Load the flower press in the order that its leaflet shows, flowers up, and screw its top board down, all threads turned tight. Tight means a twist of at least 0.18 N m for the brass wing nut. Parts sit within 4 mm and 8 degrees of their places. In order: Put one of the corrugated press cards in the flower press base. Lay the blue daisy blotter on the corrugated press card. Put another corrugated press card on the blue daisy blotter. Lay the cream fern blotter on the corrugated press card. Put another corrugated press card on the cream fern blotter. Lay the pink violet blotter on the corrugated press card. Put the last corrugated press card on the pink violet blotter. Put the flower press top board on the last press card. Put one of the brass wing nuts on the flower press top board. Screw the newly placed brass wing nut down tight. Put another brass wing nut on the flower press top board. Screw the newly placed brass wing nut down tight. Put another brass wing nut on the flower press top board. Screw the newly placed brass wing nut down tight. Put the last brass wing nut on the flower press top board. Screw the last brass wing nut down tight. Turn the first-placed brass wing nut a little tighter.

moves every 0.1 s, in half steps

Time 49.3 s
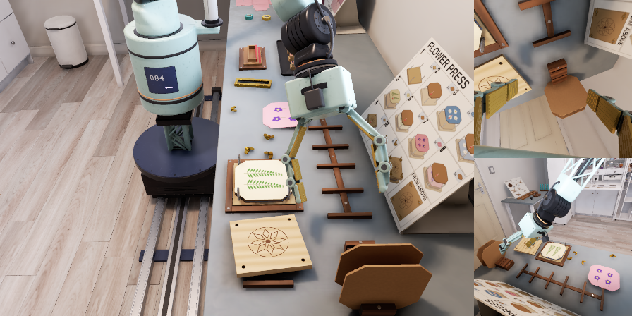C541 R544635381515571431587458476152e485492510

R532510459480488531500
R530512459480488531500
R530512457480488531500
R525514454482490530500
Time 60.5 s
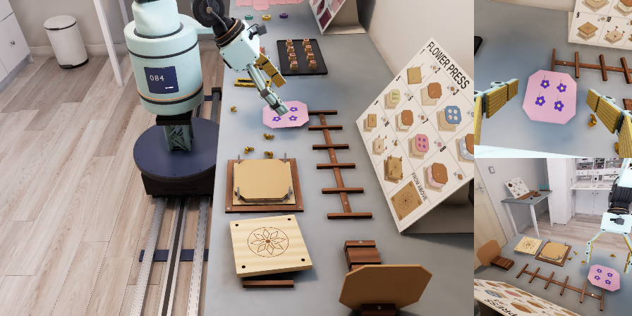C541 R526649496559580497495500400152e462467526

R512534500
R515542501
R512540500
R510534500
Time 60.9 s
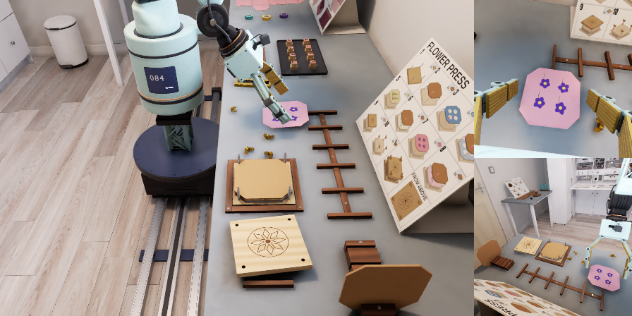C541 R529656496559580497495500400152e467473520

R510526500
R506514501
R502506500
hold
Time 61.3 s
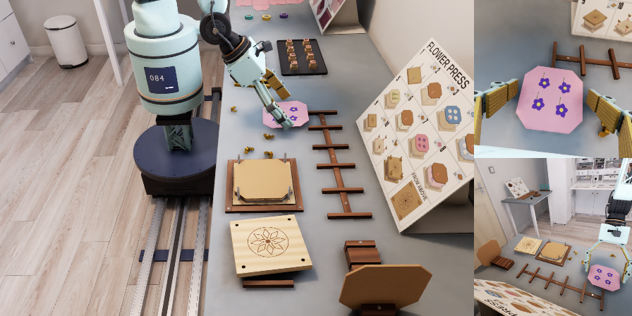C541 R530660496560580497495500400152e469476517

hold
hold
R500500500500500502479
hold
hold
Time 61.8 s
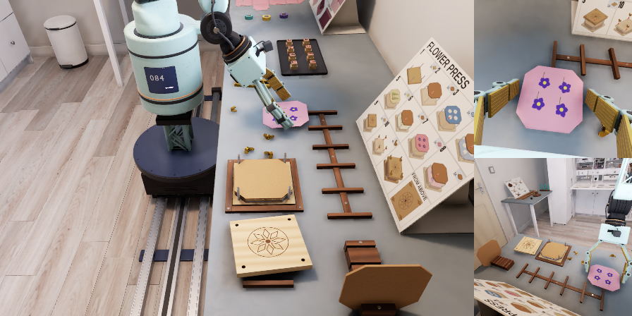C541 R530660496559581497495500400142e470476517

hold
hold
hold
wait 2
R496486482
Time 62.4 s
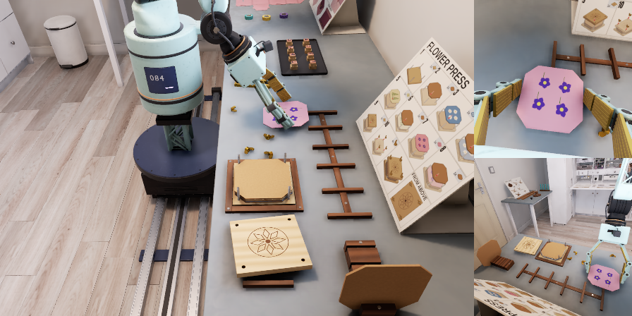C541 R530660496559581497495500400139e470476517

R490472461
R481466438
R478468421498498500500
R475468409
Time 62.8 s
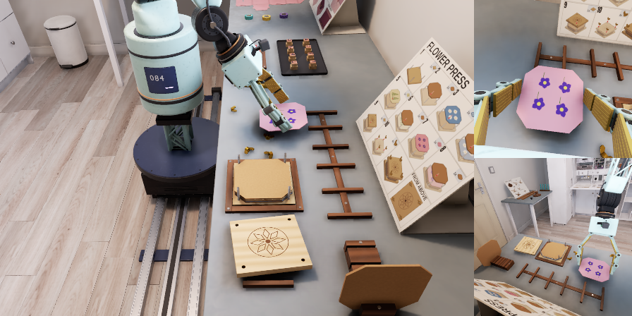C541 R527654484559581498496500400139e462473517

R474470403
R474474401496502503500
R474476401
R474476401496500503500
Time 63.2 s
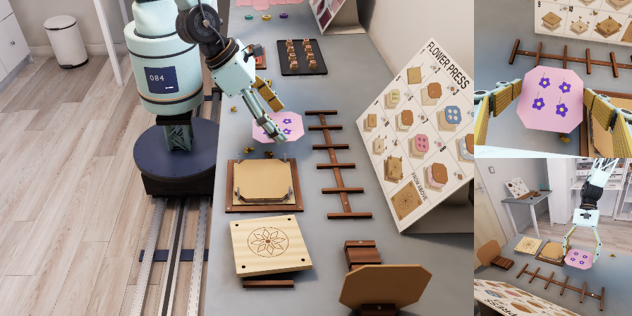C541 R520647460558582498497500400139e454473513

R473478399498500502500
R474482401499500504500
R473484399497500505500
R473486399497502505500
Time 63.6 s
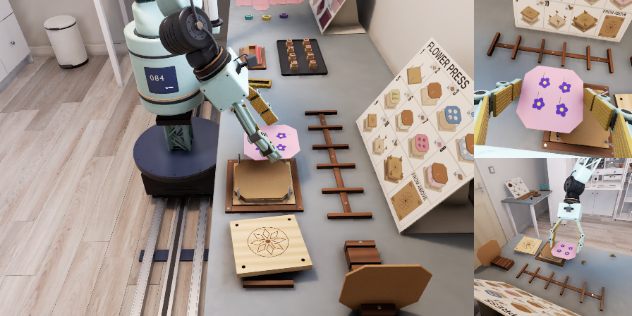C541 R514643438555584500499500400139e448477507

R472490404497502505500
R477498417499502504500
R482502432499502504500
R489502457
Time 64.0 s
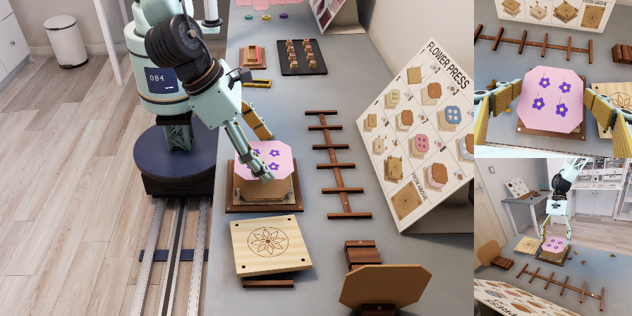C541 R509643421552586501499502400139e445484499

R496502478
R498500492
hold
hold
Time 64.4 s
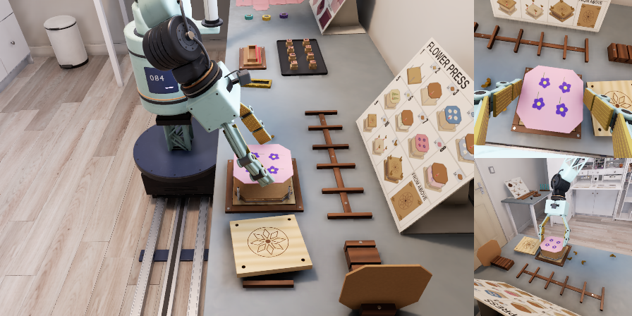C541 R509643420552586499498500400139e445485498

hold
hold
hold
R502512500500498502500
R500524500502498502500
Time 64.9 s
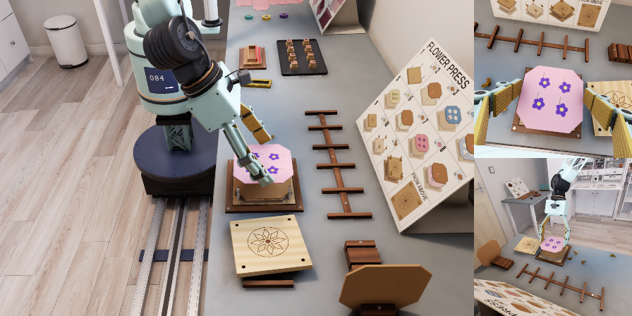C541 R509644420551586499499500400139e445485498

R500532500
R500532500
R500532500
R500534500
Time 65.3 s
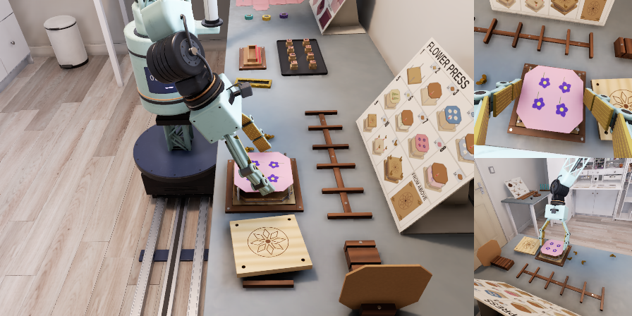C541 R509651420551586501499501400139e446490494

R500524500
R500514500
hold
R500502500500500500513
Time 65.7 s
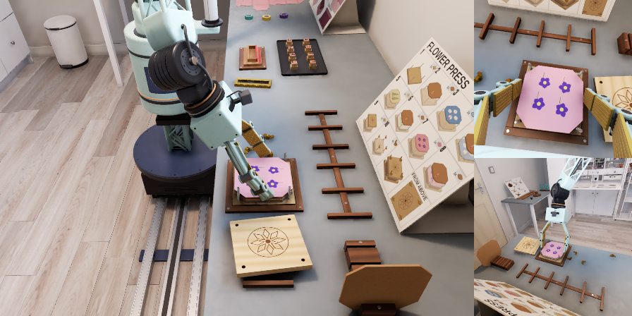C541 R509655420551586501499501400139e446492493

hold
hold
hold
hold
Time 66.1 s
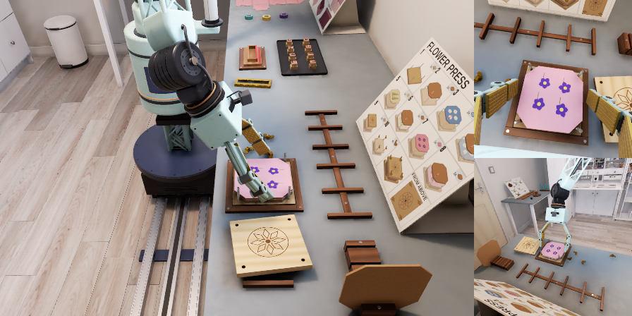C541 R509655420551586501499501400152e446492493

hold
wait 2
R503484495488494502500
R508470488479488506500
R513458485471486510500
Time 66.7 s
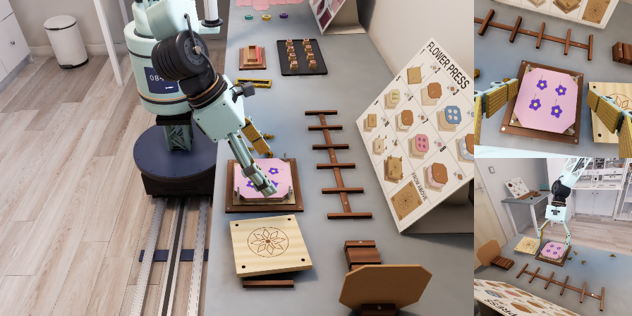C541 R510650418549587495505491401152e447488496

R514462481470484512500
R518458478467484511500
R521462473469484510500
R525466471470484512500
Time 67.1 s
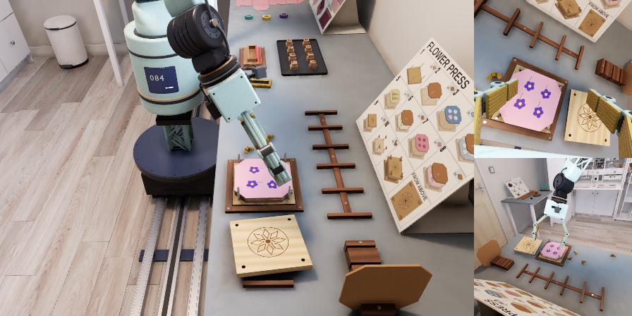C541 R514642413544587481519470407152e451481504

R526470468468484513500
R528474468468484513500
R527476464468484515500
R531480461468484515500
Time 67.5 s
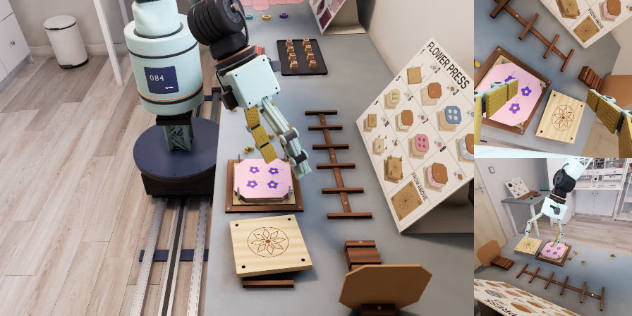C541 R520636405539586467535452419152e456478509

R533484461468484515500
R533486461471486516500
R535488460471486518500
R536490456471486520500
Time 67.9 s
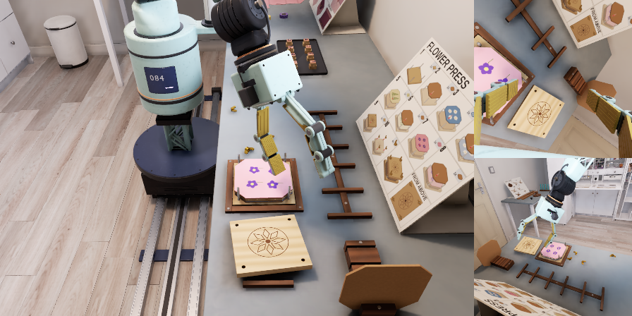C541 R527634398535582455549443434152e463479510

R536494454471486520500
R536494456471486520500
R534496458474488522500
R536496454476488523500
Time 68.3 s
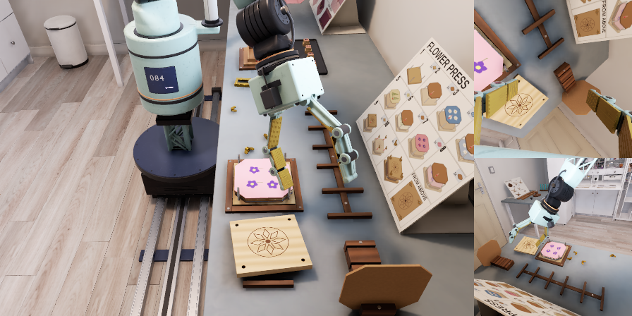C541 R534634388528577442567441454152e471483510

R537498452477488525500
R535502452477488529500
R537502452477488529500
R537504452479490529500
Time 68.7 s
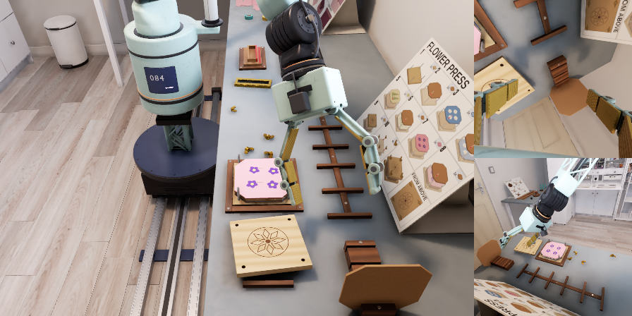C541 R541634378519572433582451470152e480491508

R535506452479490529500
R533508452479488529500
R531510451480488531500
R531514451480488531500
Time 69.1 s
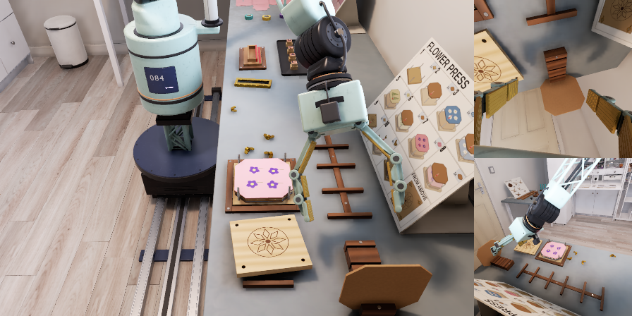C541 R548636368510567426594469484152e489501505

R531514451482488530500
R527514450482490530500
R527516450482490532500
R521516455483490528500
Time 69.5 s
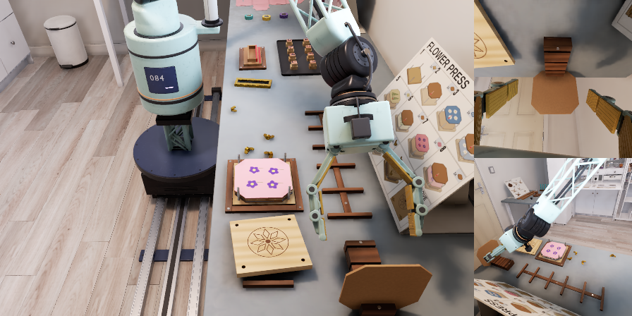C541 R554639358502560420599490495152e497513501

R515512464486492521500
R509508476489496515500
R505506487491498508500
R503504493495498503500
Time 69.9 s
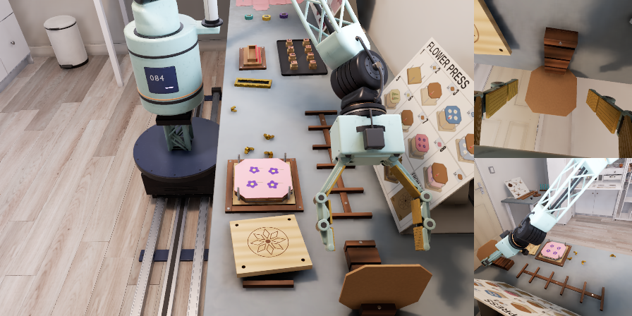C541 R556641354498556417600500498152e501521498

hold
hold
R500514482
R501526463
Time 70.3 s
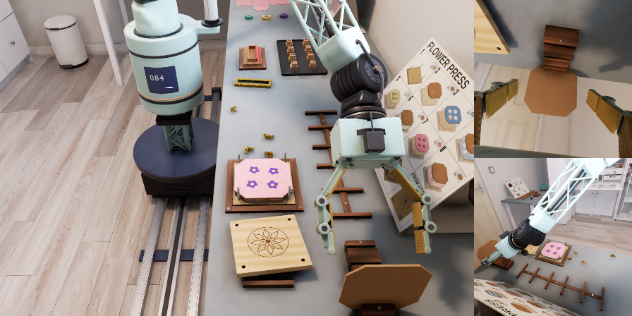C541 R556643351498555416600500498152e502523497

R501534453
R499526457
R499520464
R498516472496498499500
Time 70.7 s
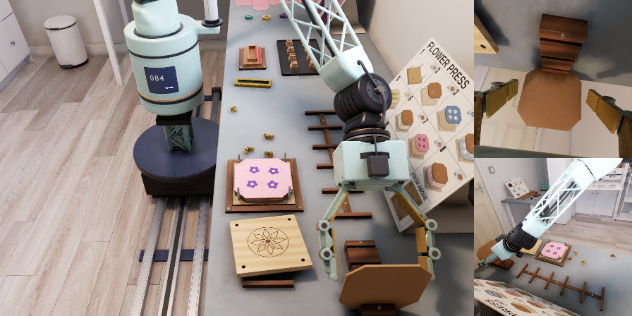C541 R556648343498555417600501498152e502533492

R499508484
R500504492
hold
R502500498500500500500
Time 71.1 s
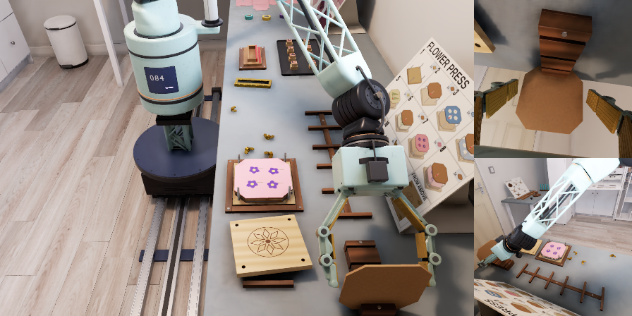C541 R556649341499554416600500499152e501535491

R500500500
R500500500500500500479
hold
hold
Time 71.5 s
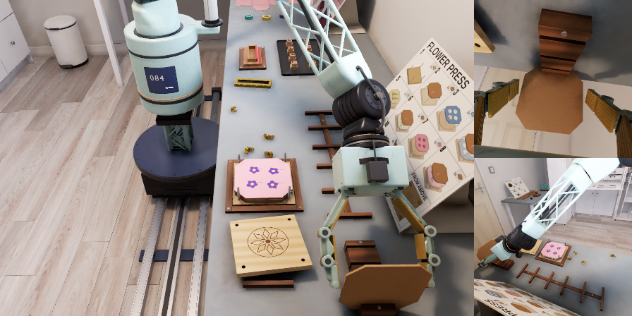C541 R556649341499554416600500499148e502535491

hold
hold
hold
hold
R500500500500500500490
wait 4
R498476502500500498500
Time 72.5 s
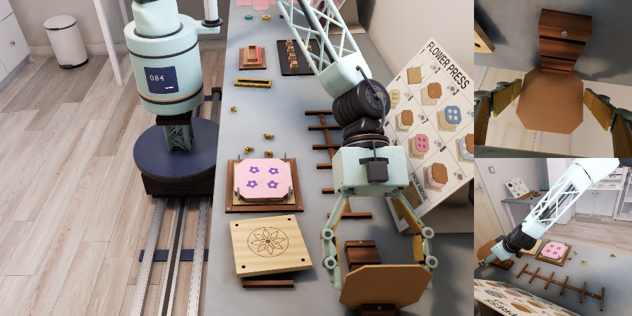C541 R556649341499554416600500499138e501535491

R495454507501504496500
R489444518508508490500
R481456528516514487500
R475466540519520482500
